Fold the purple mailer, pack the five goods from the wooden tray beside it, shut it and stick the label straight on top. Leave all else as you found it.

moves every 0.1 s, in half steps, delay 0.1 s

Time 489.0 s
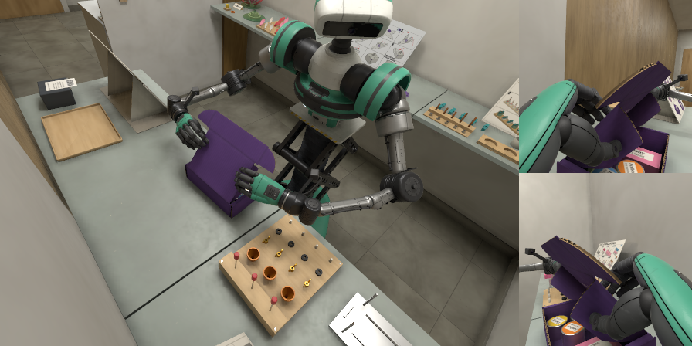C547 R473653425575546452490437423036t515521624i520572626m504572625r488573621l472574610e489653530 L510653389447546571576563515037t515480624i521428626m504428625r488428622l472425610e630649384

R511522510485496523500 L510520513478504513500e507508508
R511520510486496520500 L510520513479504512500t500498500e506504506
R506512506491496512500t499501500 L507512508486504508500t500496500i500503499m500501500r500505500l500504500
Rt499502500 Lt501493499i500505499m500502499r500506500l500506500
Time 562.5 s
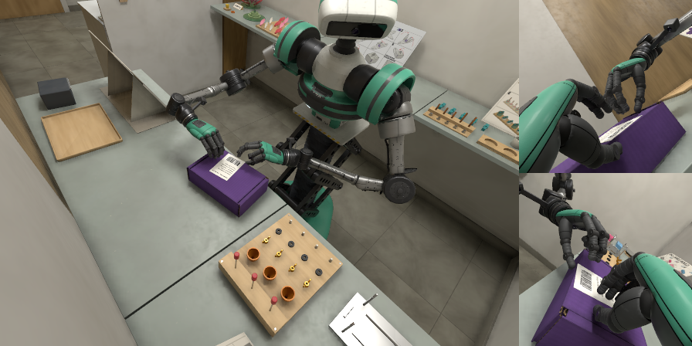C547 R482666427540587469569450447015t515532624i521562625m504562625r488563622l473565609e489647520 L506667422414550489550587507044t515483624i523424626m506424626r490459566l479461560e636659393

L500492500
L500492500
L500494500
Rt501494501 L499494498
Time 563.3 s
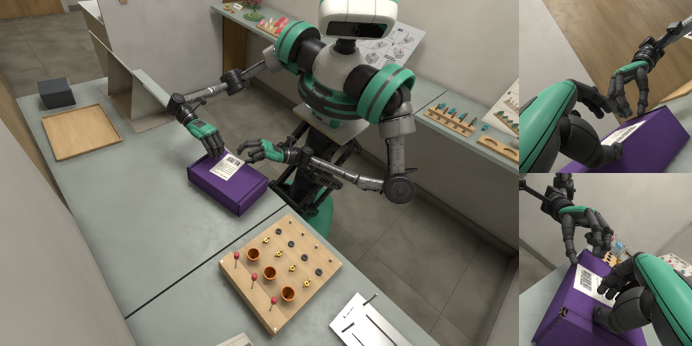C547 R482666427540587469569450448016t515532624i521562625m504562625r488563622l473565609e489647520 L506665422414550489550586507044t516484624i523424626m506424626r490459566l479461560e636658392

Rt502494501 L498496501
hold
hold
Lt498499500
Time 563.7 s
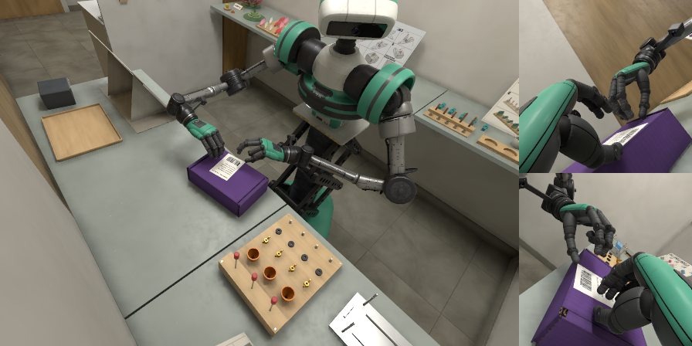C547 R482666427540586469569450448016t515531624i521562625m504562625r488563622l473565609e489647520 L506664422414550489550586507044t516483624i523424626m506424626r490459566l479461560e636658392

L498504501500500496500
L498510504500500488500t498499500
L498514504502500483500
L496518500503500482500
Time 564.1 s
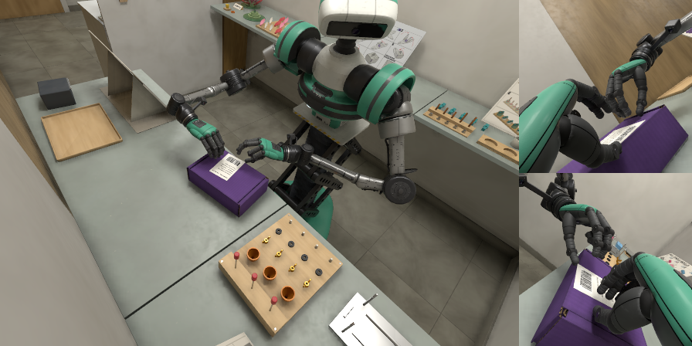C547 R482666427540586469569450448016t515531624i521562625m504562625r488563622l473565609e489647520 L506665423417555489554584507043t514482624i523424626m506424626r490459566l479461560e635657391

L495514499501502486500t501501500
L495508499500502493500
L496502498
Rt501494502 L495500496
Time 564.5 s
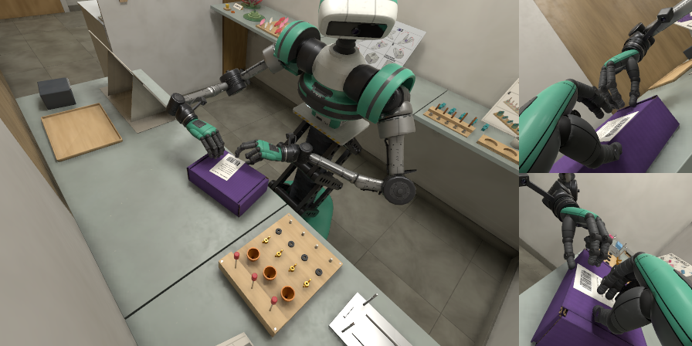C547 R482666427540586469569450448016t515531624i521562625m504562625r488563622l473565609e489647520 L505668422422562490561579508044t515483624i523424626m506424626r490459566l479461560e633656389

hold
hold
Lt499499500
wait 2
L498496497
L498494497t498498500
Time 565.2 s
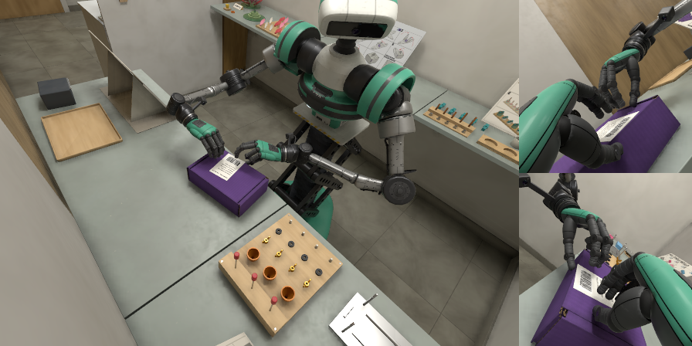C547 R482666427540586469569450448016t515531625i521562625m504562625r488563622l473565609e489647520 L504668422422562490561579508045t516484625i523424626m506424626r490459566l479461560e633656389

L497490499
Rt501494501 L497490499
L499490498t497496499
L499492498t497495499
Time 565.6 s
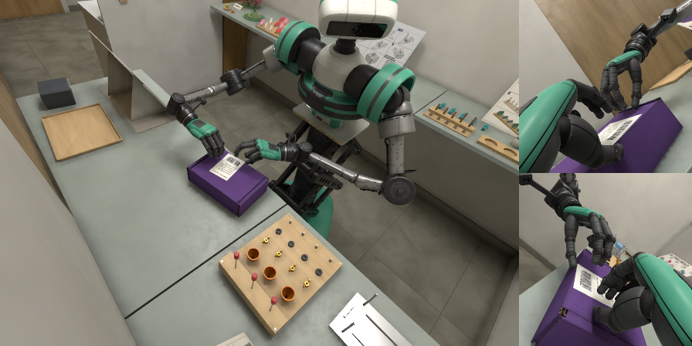C547 R482666427540586469569450448016t515532625i521562625m504562625r488563622l473565609e489647520 L504666422422562490561579508046t516485625i523424626m506424626r490459566l479461560e632655388

Rt501493500
Lt496494499
hold
hold
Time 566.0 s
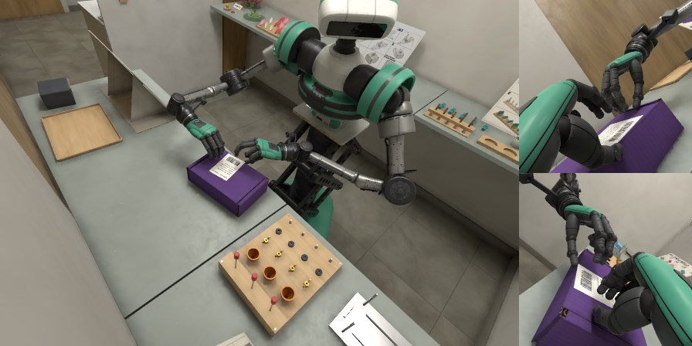C547 R482666427540586469569450448017t515531624i521562625m504562625r488563622l473565609e489647520 L504666422422562490561579508045t515484624i523424626m506424626r490459566l479461560e632655388

hold
Rt501495502 L498494501t498495500
L497492499
L497492499
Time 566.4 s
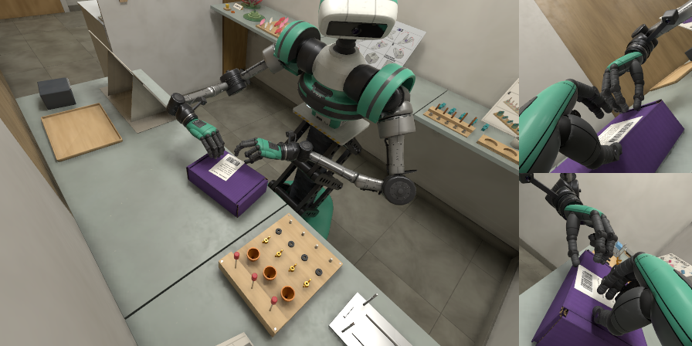C547 R482666427540586469569450448017t515530624i521562625m504562625r488563622l473565609e489647520 L504665422422562490561579508043t515482624i523424626m506424626r490459566l479461560e632655388

R500504500 L498496497
L498496497t498498499
Rt501495501 L498496497
hold
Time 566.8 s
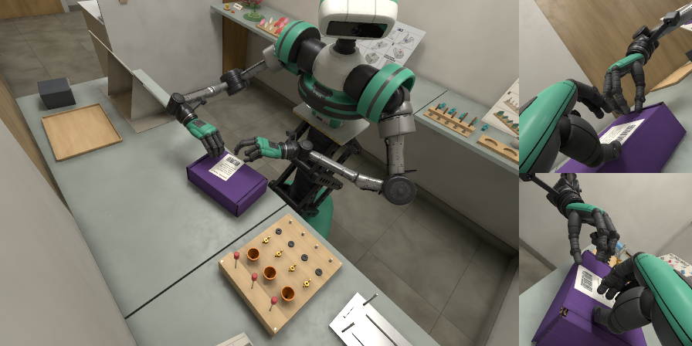C547 R482666427540586469569450448016t515531624i521562625m504562625r488563622l473565609e489647520 L504664422422562490561579508042t515481624i523424626m506424626r490459566l479461560e632655387

L499498498t498499500
hold
Rt501495501 Lt498499500
hold
L499498498499500503500t498499500
L500498500499500505500
L502498499500500507500t497499500
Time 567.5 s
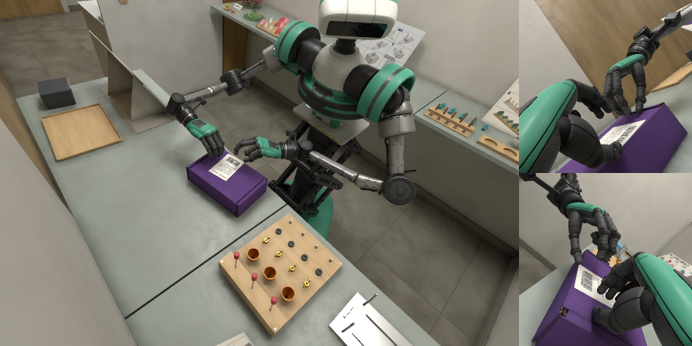C547 R482666427540586469569450448016t515531624i521562625m504562625r488563622l473565609e489647520 L504663422421561490560579508043t515482624i523424626m506424626r490459566l479461560e632655388

L502496499500500507500
Rt501496501 L502496499498500508500
L501494497499500510500
L501494497499500510500t497498499
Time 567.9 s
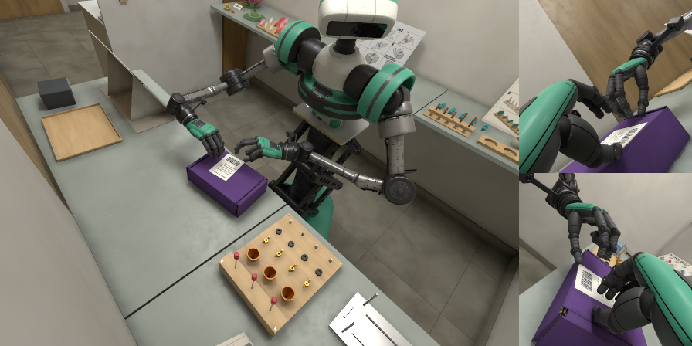C547 R482666427540586469569450448016t515531624i521562625m504562625r488563622l473565609e489647520 L504663422418557490556582507044t515483625i523424626m506424626r490459566l479461560e633656389

Rt500495501 L501496497498500508500
L502498499499500505500t498496499
Lt498495499
Lt498495499
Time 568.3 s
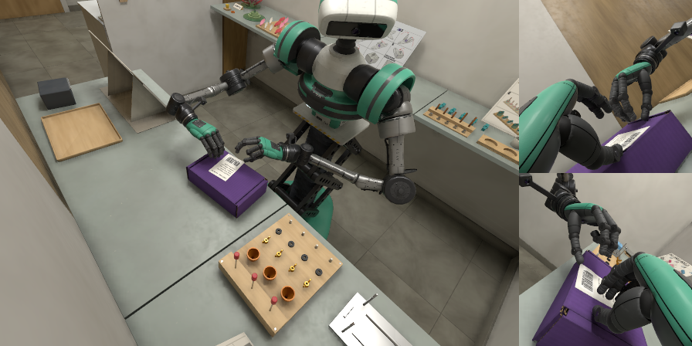C547 R482666427540586469569450448016t515531624i521562625m504562625r488563622l473565609e489647520 L504662421415552489551586507046t515485624i523424626m506424626r490459566l479461560e634657391

Lt498495499
L499498498498500501500
L499496498498500504500t498494500
L501496497498500508500
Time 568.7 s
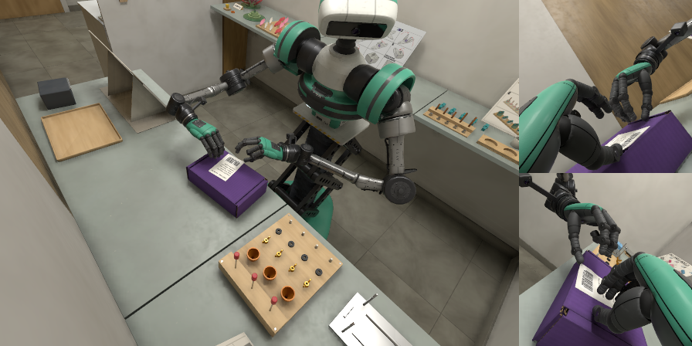C547 R482666427540587469569450448016t515531624i521562625m504562625r488563622l473565609e489647520 L504662421415551489551586507046t515485624i523424626m506424626r490459566l479461560e635657391

L502496499499500510500
L500496500499500510500t498493499
L500494500499500510500
L499496498499500510500t499493499
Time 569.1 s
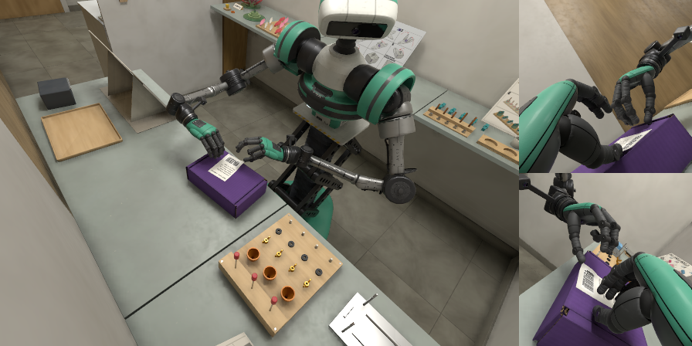C547 R482666427540587469569450448016t515531624i521562625m504562625r488563622l473565609e489647520 L505661421412546489546589506045t514484625i523424626m506424626r490459566l479461560e635658393

L499496498499500510500
L499496498499500510500t500492499
hold
Lt501493499
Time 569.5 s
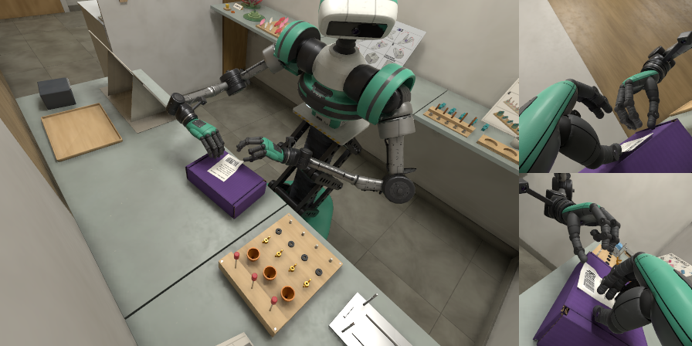C547 R482666427540587469569450448016t515531624i521562625m504562625r488563622l473565609e489647520 L505660421409540488540592505044t514483624i523424626m506424626r490459566l479461560e636659394

hold
Lt499499500
Lt499501500
L498498501t498502500
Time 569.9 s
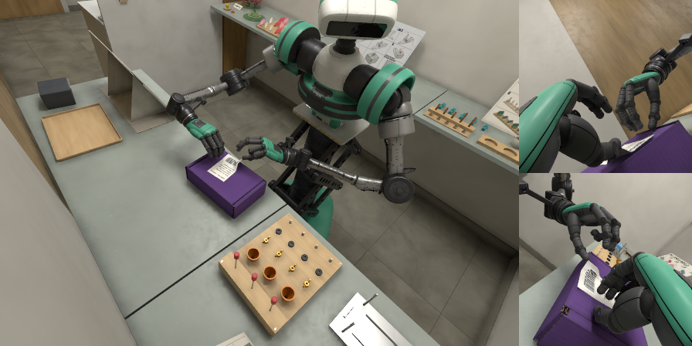C547 R482666427540586469569450448016t515531624i521562625m504562625r488563622l473565609e489647520 L505660421409539488539592505038t516477624i523424626m506424626r490459566l479461560e636659394

L495498503t498502500
L493498504t498503500
L495502503
L494502501t499504501
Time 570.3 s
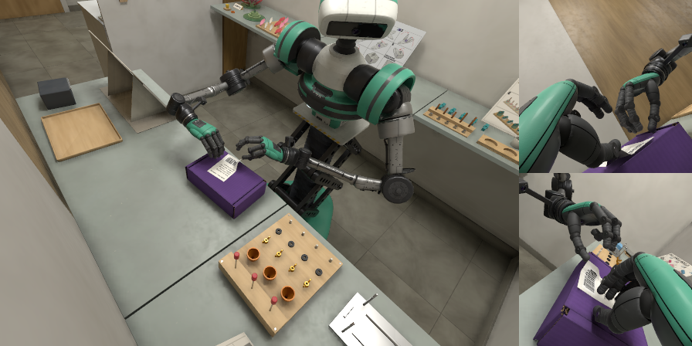C547 R482666427540587469569450448016t515531624i521562625m504562625r488563622l473565609e489647520 L504659421409539488539592505040t515479624i523424626m506424626r490459566l479461560e635660394

L492500502
Lt499504501
Rt502496501 Lt499505501
hold
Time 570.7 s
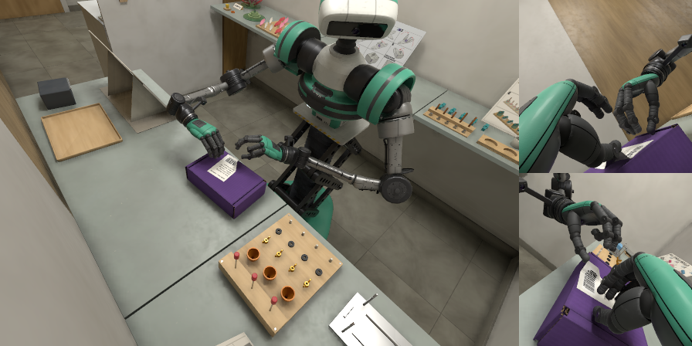C547 R482666427540587469569450448016t514531624i521562625m504562625r488563622l473565609e489647520 L503659422409539488539592505041t515480624i523424626m506424626r490459566l479461560e634660395

L497504499t499505500
L497504499499500503500t499505500
L500504500499500510500t499505500
L503504498498500517500
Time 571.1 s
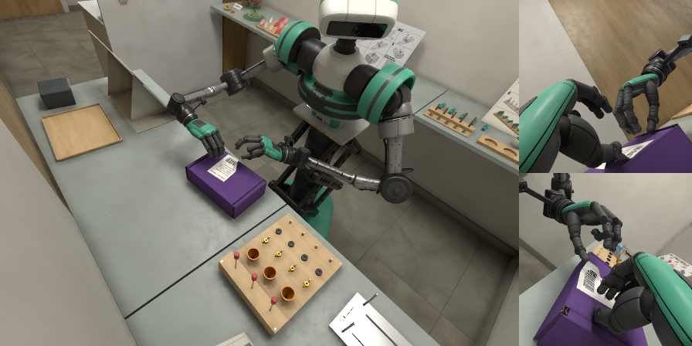C547 R482666427540587469569450448016t515531624i521562625m504562625r488563622l473565609e489647520 L503659422409539488538592505043t515482624i523424626m506424626r490459566l479461560e634660395

L504504500498500520500
L504502500496500521500
L507502500497500523500t501498500
L508504502499500522500t501497500
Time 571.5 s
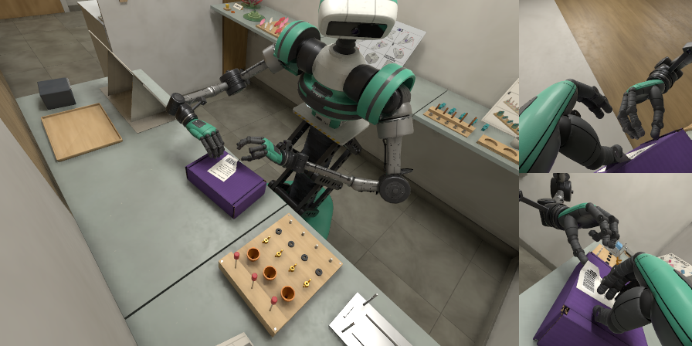C547 R482666427540586469569450448016t515532624i521562625m504562625r488563622l473565609e489647520 L504659422404526487526597503047t514486625i523424626m506424626r490459566l479461560e634661395

L506504503499500522500
L505504501496500521500
L505506501496500521500
L504506500499502522500
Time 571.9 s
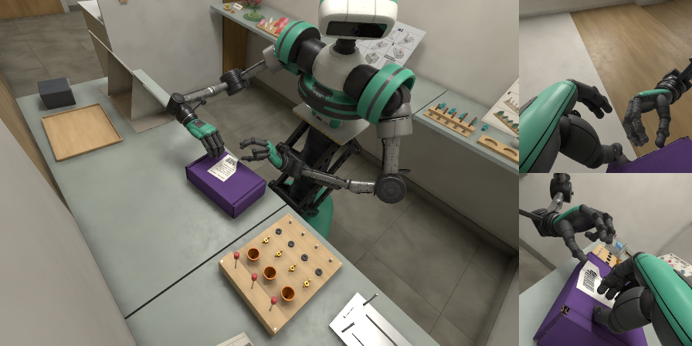C547 R482666427540587469569450448016t515532624i521562625m504562625r488563622l473565609e489647520 L506659422401510487510599501044t515483625i523424626m506424626r490459566l479461560e631662395

L505506501499502522500
L504504502496500521500
L505504501496500521500
L504504500499500522500
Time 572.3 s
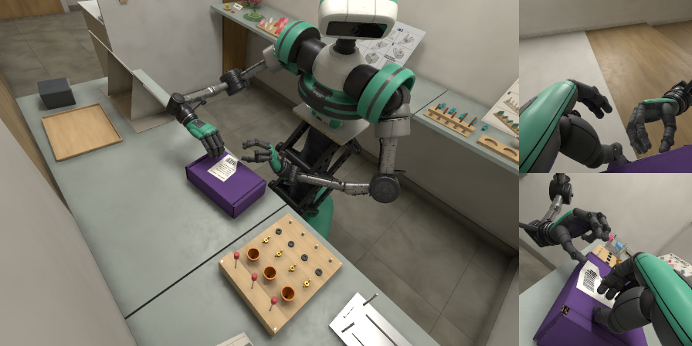C547 R482666427540587469569450448016t515531624i521562625m504562625r488563622l473565609e489647520 L507660422401493487493600499044t515483625i523424626m506424626r490459566l479461560e626664397

L504504500499500522500
L503504501498500520500
hold
L501502502
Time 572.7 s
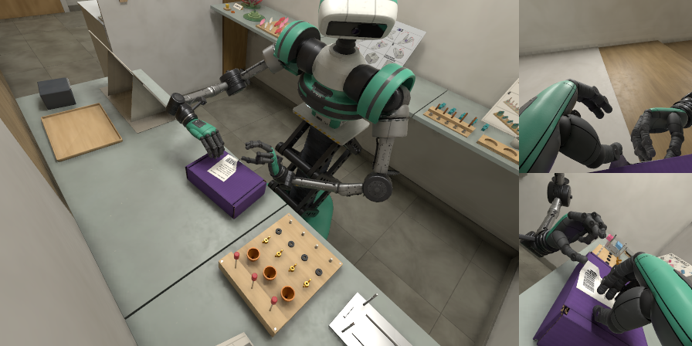C547 R482666427540587469569450448016t515532624i521562625m504562625r488563622l473565609e489647520 L508660422403478488478598497044t515483625i523424626m506424626r490459566l479461560e622665399

hold
hold
L497500499500500496500
L495500499501500490500
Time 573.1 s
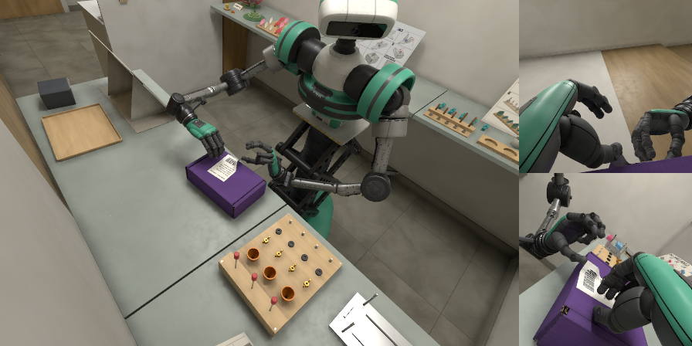C547 R482666427540587469569450448016t515531624i521562625m504562625r488563622l473565609e489647520 L508660423403478488478598497044t515483625i523424626m506424626r490459566l479461560e622665399

L496500498502500487500
L497500499502500487500
L495498499502500487500
L495498499502498487500
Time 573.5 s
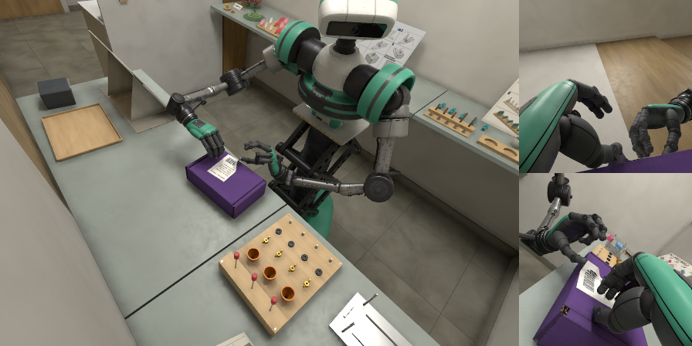C547 R482666427540587469569450448016t515531624i521562625m504562625r488563622l473565609e489647520 L507661422402486488486599498044t515483625i523424626m506424626r490459566l479461560e624665398

L495500499501498486500
L495500499502500483500
L495498499502500480500
L495496499502500480500
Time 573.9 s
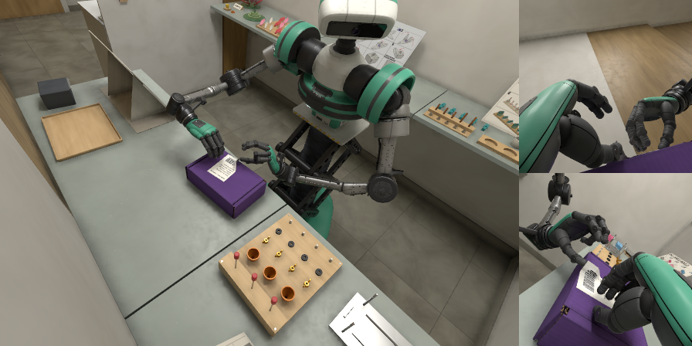C547 R482666427540587469569450448016t515532624i521562625m504562625r488563622l473565609e489647520 L506661422401496487497600500044t515483625i523424626m506424626r490459566l479461560e627664397

L495496499503500482500
L495498499503500482500e513492490
L495498499501500481500
L495498499501500481500
